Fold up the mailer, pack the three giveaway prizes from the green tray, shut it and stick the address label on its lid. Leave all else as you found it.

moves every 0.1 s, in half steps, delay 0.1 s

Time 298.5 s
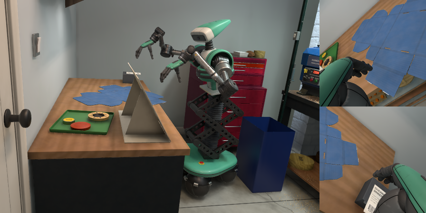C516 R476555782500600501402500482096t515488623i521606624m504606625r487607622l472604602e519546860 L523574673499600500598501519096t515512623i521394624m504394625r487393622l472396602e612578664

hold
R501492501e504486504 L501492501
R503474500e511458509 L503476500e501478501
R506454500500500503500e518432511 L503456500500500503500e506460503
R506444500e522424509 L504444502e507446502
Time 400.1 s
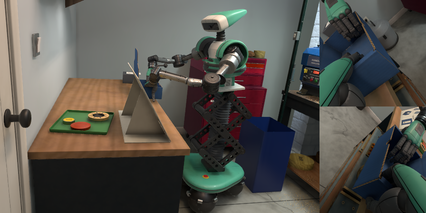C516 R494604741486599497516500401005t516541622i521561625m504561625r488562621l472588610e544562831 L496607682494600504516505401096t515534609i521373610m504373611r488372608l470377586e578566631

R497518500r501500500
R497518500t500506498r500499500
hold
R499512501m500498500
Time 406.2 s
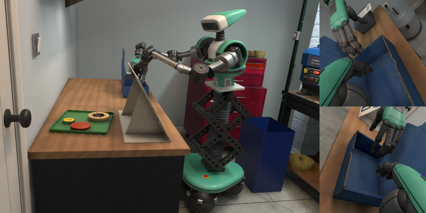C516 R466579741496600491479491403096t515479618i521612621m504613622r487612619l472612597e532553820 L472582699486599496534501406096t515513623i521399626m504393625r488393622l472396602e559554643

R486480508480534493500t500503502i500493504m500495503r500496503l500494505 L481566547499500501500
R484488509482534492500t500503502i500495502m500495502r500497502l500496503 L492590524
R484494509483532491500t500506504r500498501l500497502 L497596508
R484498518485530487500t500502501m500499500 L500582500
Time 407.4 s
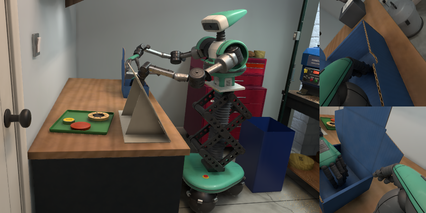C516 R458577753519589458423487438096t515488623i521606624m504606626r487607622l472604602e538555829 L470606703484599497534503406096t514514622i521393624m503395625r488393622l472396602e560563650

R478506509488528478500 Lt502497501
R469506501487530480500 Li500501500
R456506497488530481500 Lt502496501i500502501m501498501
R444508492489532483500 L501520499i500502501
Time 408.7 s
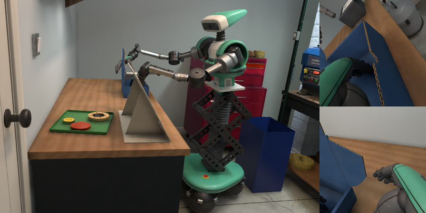C516 R445578750518577438404500472096t515488623i521606624m504606626r487607622l472604602e534556822 L470605703484599497534502406096t515513622i521394624m504394625r488393622l472396602e560563649

R553504481
R565506500e537502555
R570506496499500499500
R560504477499504499500
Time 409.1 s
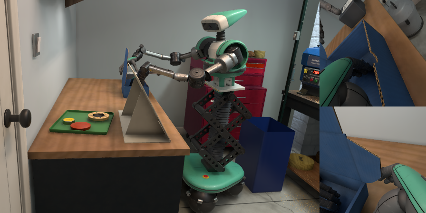C516 R456579746517577438404499472096t515488623i521607624m504606626r487607622l472604602e541557831 L470605703484599497534502406096t515512623i521394624m504394625r488393622l472396602e560563649

R550502457501508499500
R534496439501512499500i502495502
R520494430500518500500
R503494427500522500500i503495502 Lm501498500
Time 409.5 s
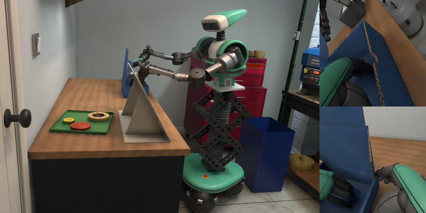C516 R466578735511577437402499482096t515488623i519608623m504606626r487607622l472604602e541558831 L470605703484599497534503406096t515513623i521394624m504394625r488393622l472396602e560563649

R489496426499524499500
R476498432499520499500
R466502445500514500500i503498501
R461504463500508500500i502500500 Lt502495502i500501501m501498501
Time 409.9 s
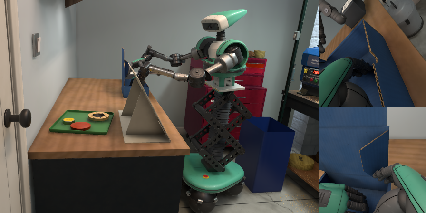C516 R463577723503576435400500496096t515488623i521603625m504606626r487607622l472604602e536561820 L470605703484599497534502406096t515512623i521394624m504393625r488393622l472396602e560563650

R463506477
R474504489i501503499
Ri500504498m500501499
R511502515500496500500i499505498
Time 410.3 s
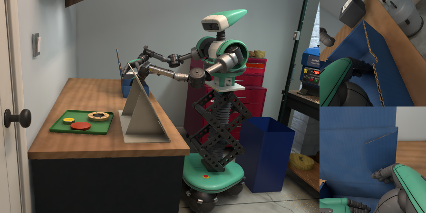C516 R458578719501576435400500498096t515488623i523602625m503604626r487607622l472604602e534561816 L470605703484599497534502406096t515512623i521395624m504393625r488393622l472396602e560563649

R538500538500492500500m501503499
R541502565501484499500i499505498e534486575
R529504582501474499500i499506498m500501500 Lt503496501
R507504588500470500500i499507498 Li500500499
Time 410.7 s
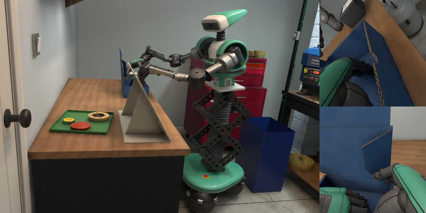C516 R465578728506577436400500491096t515488623i521602626m504607625r487607622l472604602e539559828 L470605703484599497534502406096t515512623i521395624m504393625r488393622l472396602e560563649

R493502587500472500500i500505498m500499500
R489500565500480500500i500501500
R493502531 Lt502497501i500500501
Lt503498501i500502501
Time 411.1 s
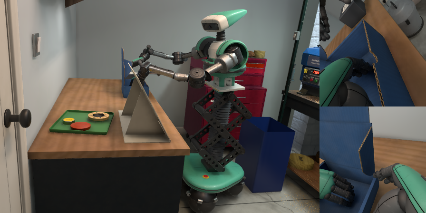C516 R465578743516577438403499474096t515488623i521606624m504606625r487607622l472604602e543556834 L470605703484599497534503406096t515511623i521394624m504393625r488393622l472396602e560563649

R497502500 Lt504500500i500500501
Lt504501500m500499500
Lt504503499
R501492507503498506500t500494497i500506497m500506497r500506497l500504497 Lt504504498
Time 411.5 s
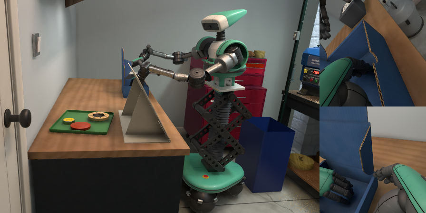C516 R465578743516577438403499474096t515488623i521606624m504606625r487607622l472604602e543556835 L470606703484599497533503406096t515513622i521395624m504394625r488393622l472396602e560563650

R508476517509494522500t500489494i500512493m500512493r500512493l500510492 Lt504504498i500499500
R513462523514492533500t501484491i500516490m500514491r500515490l499515488
R513458520514492536500t498482488i500515489m500514490r500515489l498517485 Lm501498501
R511456515513494537500t499486489i500513489m500513490
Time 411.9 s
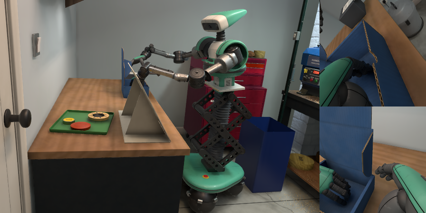C516 R467572746505583444406485470096t516475616i521619616m504619617r487620614l472615595e547553840 L470606703484599498533503406096t517516620i521394624m504394625r488393622l472396602e560563649

R507456507510496537500m500510492r500509493 Lt502500500m501497501
R504454499510496537500t501497496l499504496
R500450492507498537500r500503497 Lt501500500
R497448481505498538500 Lt500500499
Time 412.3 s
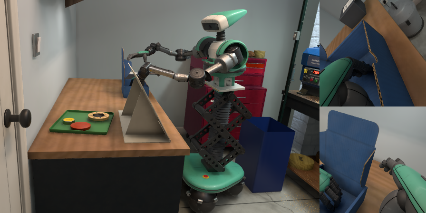C516 R468563748484585450414463465096t515464607i521629607m504630608r487631605l470623585e550550844 L470606703483599498533503406096t518516620i521394624m504394625r488393622l472396602e560563649

R494448476504498540500
R492452467504498540500
R489458464501496540500
R482466457497496538500 Lt500500501
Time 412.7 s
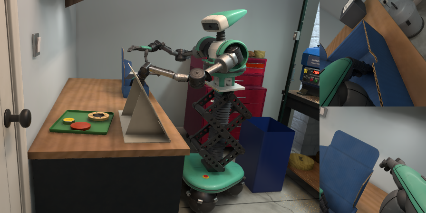C516 R466551742461579452429441462096t516464607i521630607m504631608r487631605l470624585e548553841 L470606703483599498534504406096t517516619i521394624m504394625r488393622l472396602e560563649

R475474449493496539500e480538461 Lm501497501
R463482436491498538500e474552442
R451488426491500538500e470564419
R441494424492502532500e467558408 Lt500499500
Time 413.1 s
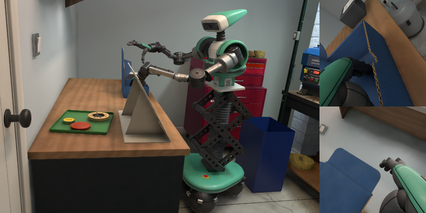C516 R460545730442563448449423463096t516464606i521630607m504631608r487631605l470624585e543562830 L470606703483599498534504406096t517517620i521394624m504394625r488393622l472396602e560563649

R437502428493502520500e467538411 Lt499499500
R436514439497500508500e471520421
R440528452498500504500e477512434 Li500499499
R455530471
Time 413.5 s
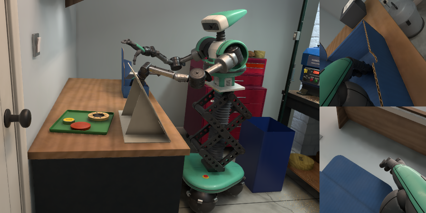C516 R448546716435553446459415466096t516464606i521630607m504631608r487631605l470624585e536567813 L470606703483599498534504406096t517516620i521394624m504394625r488393622l472396602e560563649

R475518488 Lt499500500
Lt498499500i500497499
hold
Li500496499
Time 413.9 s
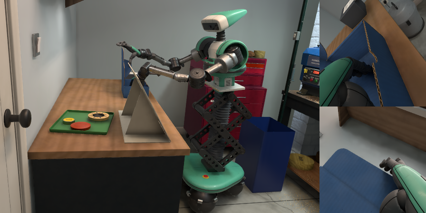C516 R444549713434553446460415466096t516464606i521630607m504631608r487631605l470624585e536568810 L470606703483599498534504406096t516516620i521395624m504394625r488393622l472396602e560563649

hold
Li500501500
R496502504 Lt499500500
hold
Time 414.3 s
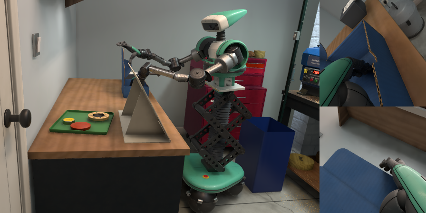C516 R444549713434553446460415466096t516464606i521630607m504631608r487631605l470624585e536568811 L470606703483599498534504406096t516516620i521394624m504394625r488393622l472396602e560563649

hold
Lm502497500
hold
R497504500
R507512502
R518522502 Li500501501
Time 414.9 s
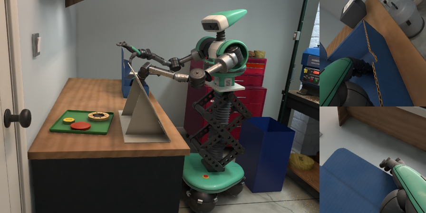C516 R444549714434553446459415466096t516464606i521630607m504631608r487631605l470624585e536569811 L470606703483599498534504406096t515516620i521394624m504393625r488393622l472396602e560563649

R528520504 Lm501497501
R535512506499500501500
R538508509497500503500 Lt499499500
R536510507496500504500l499502498
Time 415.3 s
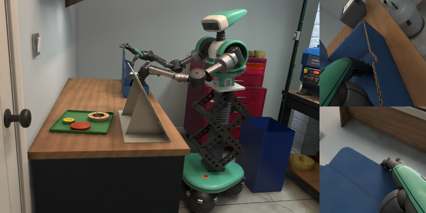C516 R451551715434551446460414467096t516464606i521630607m504631608r487631605l470624584e541574813 L470606703483599498534504406096t515516620i521395624m504393625r488393622l472396602e560563649

R532518506496500504500i501499501
R525528504494500505500
R520538504
R515544502500500500500i500496503l501499501
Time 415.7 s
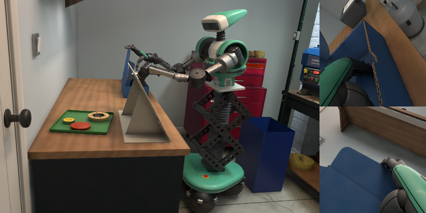C516 R459554716431546444465411471096t516464606i522634604m504631608r487632604l468627581e549582813 L471606703483599498534504406096t515515619i521394624m504393625r488393622l472396602e560563649

R510552505504500496500i499494505 Li501500500
R507560505506500489500t499503503i499493506m500497503l502495507 Lm502498500
R505562509512500481500i499491507m500498501r500496503l501497504 Lt500498503
R507554510518500472500t500504503i499490507m500498501 Lt501497503
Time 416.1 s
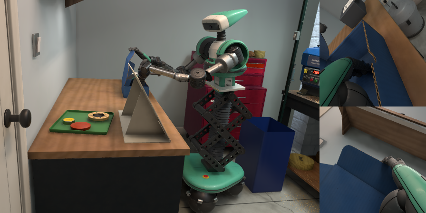C516 R463561717432549445463413468096t515465608i522635603m504630609r488633603l469627581e553584816 L471606703483599498534504406096t514515620i521394624m503393625r488393622l472396602e560563649

R514528515523500468500t500504502i499493505m500498500
R516518515526500466500m500498501l500498502
R509510513527500467500t500502501l500498502 Lt501495502m502499501
R498508510526498466500l501498502 Lt501494502i499500499
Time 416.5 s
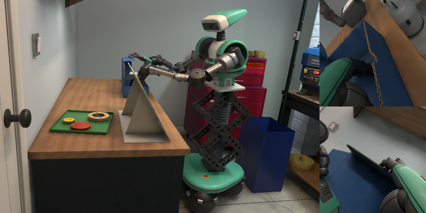C516 R467566721445571456445430455096t515469610i522629608m504630608r488631604l471621589e546572824 L471606703484599497534503406096t515516621i522394624m504393625r488393622l472396602e560563649

R484510504527498464500l501499501 Lt501494502
R470514497527500467500 Lt501494502
R457516491521500473500t500501501i500497501m500496502 Li500502501
R454516488515500481500t500503502i500497501m500495503r500499501l500501499 Lt501497501i500500501
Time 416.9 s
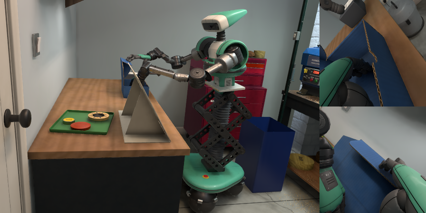C516 R464568721460586469433449445096t515470611i521627609m504632607r488631604l472618591e537562821 L470606703483599497534503406096t515514622i521394623m504393625r488393622l472396602e560563649

R494502497500500497500i500497502 Lt501500500m501500501
R536490507488500514500t500504502m500495503 Lt500502499
R545488510479500525500t500503502i500498501r500499501e541528544 Lt500502499
R529492506476500527500t500504503i500498502m500496503r500499501 Lm501500501
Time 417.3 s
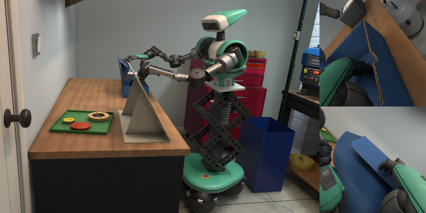C516 R465568721459585467434447446096t515473613i521623611m505629609r488630605l471619591e540564824 L470606703484599498534503406096t515515621i521394624m504393625r488393622l472396602e560563649

R537492504481500520500t500504503i500498502m500496503r500499501
R549488506490500512500t500505503i500497502m500496502r500498501 Lt500501500
R538490506494500505500t500506503i500495502m500496502 Lt500501500
R514496503t500503502i500497502l500499501
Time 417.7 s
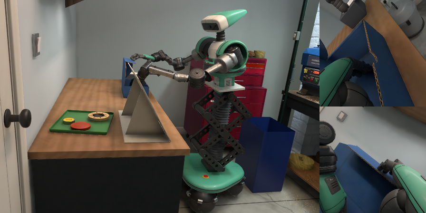C516 R474565722448575458442433453096t515479617i521621613m504624612r488628606l471619591e547569829 L470606703483599498534504406096t515516621i521394624m504394625r488393622l472396602e560563649

Rt500498499i500500501m500500501
Rt500494497i500503499r500501500
Rt500496498i500501500m500499502l500499501 Lt500499500
Rt500492496i500502499r500496504l500502498
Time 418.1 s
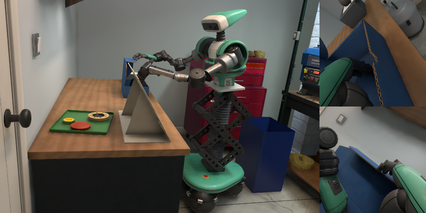C516 R475565723448574458442433453096t515477616i521621614m504624613r488628606l472617592e547569829 L470606703483599498534504406096t515516621i521394624m504394625r488393622l472396602e560563649

R501504504504492499500t500500501i500497503m500501499l500494505 L501498499t500500499
R509506513512480495500t500509506i500491507r500490508l500489509 L501460499t500501500i501499500
R516508521516470491500t500510506i500489508r500488509l500489509 L506420497497500500500t500499501e495466480
R519506521516468491500i500487508r500498501l500495503 L516392494504498507500t500498502m499500500
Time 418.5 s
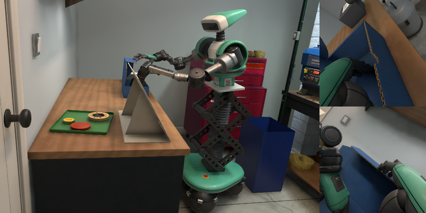C516 R477566725455578457447438442096t515481620i521614620m504625612r488621614l472608600e546562835 L471598703484599497534502406096t515516621i522395624m505393626r488393622l472396602e559560648

R516508515517468492500i500493504m500501500r500503497l500496502 L531404477508490506500t500497502i499500500m499501499
R511512509520468492500t500502501i500495502 L540430452511478500500
R504514504522468494500t500503502i500498501 L537456431513470496500
R500516500522470494500t500502500i500496501m500496503r500499501l499504497 L528470421514468492500
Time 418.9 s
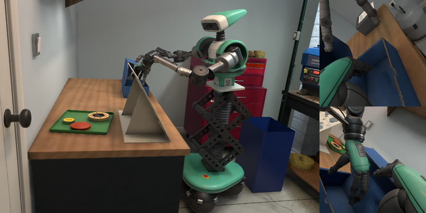C516 R479568728468586460459450424096t515485622i521606624m504626612r487625610l473601604e544550838 L478582695482598501546510412096t515513623i521395624m504394625r488393622l472396602e567558636

R496518493523470495500t500518503i500488503m500490505r500497502l499503498 L511476417517466489500
R495518486523470495500t501537502i499478504m500485506r500495503 L494476416519468488500
R491522478523470498500t502550498i499473503m500483505r500493503 L482478421522468488500
R486526472524472500500t500485498i500512497m500501502r500495503 L482484430523470487500
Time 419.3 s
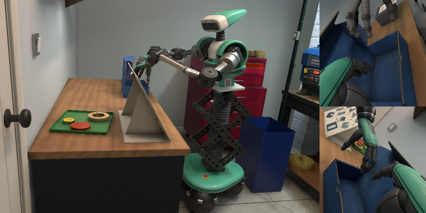C516 R479572726478592468473462411077t516510625i521590628m504614618r487621613l473601604e538549832 L478577680487599510564516424096t515513623i521395624m504394625r488393622l472396602e573557629

R482528468525472501500m500501504r500492506e459494440 L487492441523470487500
R482532465525474501500t499465498m500497506r500491507 L492496450522472485500e515494486
R482536462527474503500t500503500i500497501m500497501r500491506 L498500456521472484500
R481538458528476501500t500497499i500501500m500499501r500499501 L499500460522472483500
